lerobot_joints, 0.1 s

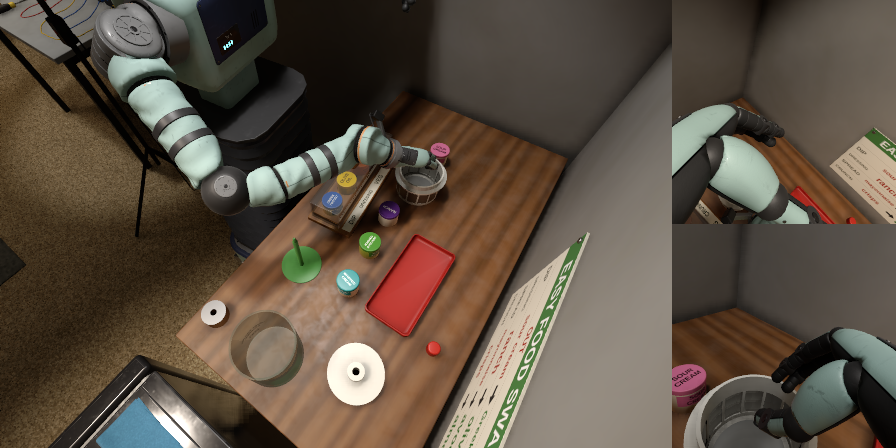R joints 54 30 -61 88 45 -45 87, 534 40 131, 1 58 -82, 98 16 13, 27, tips 13 20 104, 18 59 105, 3 59 105. L joints 121 46 -73 116 108 -110 -144, 432 -29 512, 57 -65 -51, -57 -76 32, 81, tips 13 10 103, 18 -89 104, 3 -89 105. Torso joints 354. Camera 667 -538 778, -29 43 -86, 86 51 -4
{"right_j1.pos": 54.0, "right_j2.pos": 30.0, "right_j3.pos": -61.3, "right_j4.pos": 88.0, "right_j5.pos": 45.2, "right_j6.pos": -44.7, "right_j7.pos": 87.4, "right_grip.pos": 33, "right_thumb_x.pos": 12.7, "right_thumb_y.pos": 19.7, "right_thumb_z.pos": 104.2, "right_index_x.pos": 17.7, "right_index_y.pos": 59.1, "right_index_z.pos": 105.3, "right_middle_x.pos": 3.5, "right_middle_y.pos": 59.1, "right_middle_z.pos": 105.4, "left_j1.pos": 121.1, "left_j2.pos": 45.5, "left_j3.pos": -73.1, "left_j4.pos": 116.3, "left_j5.pos": 107.7, "left_j6.pos": -109.5, "left_j7.pos": -144.0, "left_grip.pos": 100, "left_thumb_x.pos": 12.7, "left_thumb_y.pos": 10.3, "left_thumb_z.pos": 103.3, "left_index_x.pos": 17.8, "left_index_y.pos": -89.0, "left_index_z.pos": 104.3, "left_middle_x.pos": 3.4, "left_middle_y.pos": -89.5, "left_middle_z.pos": 105.3, "t1.pos": 353.6}

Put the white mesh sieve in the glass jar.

{"right_j1.pos": 55.5, "right_j2.pos": 34.5, "right_j3.pos": -65.2, "right_j4.pos": 91.6, "right_j5.pos": 52.6, "right_j6.pos": -39.5, "right_j7.pos": 78.9, "right_grip.pos": 34, "right_thumb_x.pos": 12.7, "right_thumb_y.pos": 20.2, "right_thumb_z.pos": 104.5, "right_index_x.pos": 17.7, "right_index_y.pos": 59.2, "right_index_z.pos": 105.4, "right_middle_x.pos": 3.5, "right_middle_y.pos": 58.8, "right_middle_z.pos": 105.1, "left_j1.pos": 121.1, "left_j2.pos": 45.5, "left_j3.pos": -73.1, "left_j4.pos": 116.3, "left_j5.pos": 107.7, "left_j6.pos": -109.5, "left_j7.pos": -144.0, "left_grip.pos": 100, "left_thumb_x.pos": 12.7, "left_thumb_y.pos": 10.2, "left_thumb_z.pos": 103.3, "left_index_x.pos": 17.8, "left_index_y.pos": -89.0, "left_index_z.pos": 104.3, "left_middle_x.pos": 3.4, "left_middle_y.pos": -89.4, "left_middle_z.pos": 105.3, "t1.pos": 353.6}
